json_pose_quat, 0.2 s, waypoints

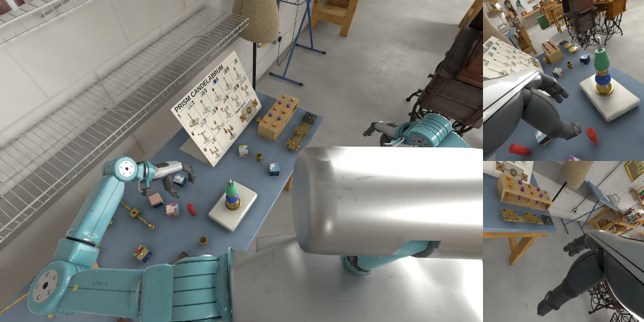R 479 -316 201, 0 0 -100, 100 0 0, 96, tips 15 -12 123, 21 106 124, 4 106 125. L 415 336 160, -21 -26 -94, -77 64 -1, 52, tips 15 -14 124, 24 -81 125, 7 -81 125. Base. Camera 15 162 875, 56 -3 -83, -9 -100 -3
{"right": {"position": [0.479, -0.316, 0.201], "rotation": [0.000, -0.707, -0.708, -0.001], "gripper": 0.096, "thumb": [0.015, -0.012, 0.123], "index": [0.021, 0.106, 0.124], "middle": [0.004, 0.106, 0.125]}, "left": {"position": [0.415, 0.336, 0.160], "rotation": [0.151, 0.417, -0.893, 0.075], "gripper": 0.052, "thumb": [0.015, -0.014, 0.124], "index": [0.024, -0.081, 0.125], "middle": [0.007, -0.081, 0.125]}, "base": [0.000, 0.000, 0.000]}

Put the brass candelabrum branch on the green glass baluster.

{"right": {"rotation": [0.000, -0.707, -0.708, 0.000]}, "left": {"position": [0.414, 0.386, 0.146], "rotation": [0.119, 0.417, -0.900, 0.054], "gripper": 0.047, "thumb": [0.015, -0.016, 0.124], "index": [0.024, -0.077, 0.125], "middle": [0.007, -0.077, 0.125]}}
